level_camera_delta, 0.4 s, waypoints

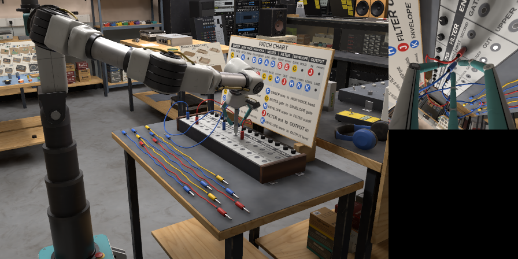R 156 502 1445, 5 85 53, -92 25 -31, 31, tips 0 -22 200, 19 11 200, -19 11 200. Base. Camera 607, -1 34 94, 100 2 0

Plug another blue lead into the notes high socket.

R497481506447500505501t500499500i500500500m499501500 B500500500
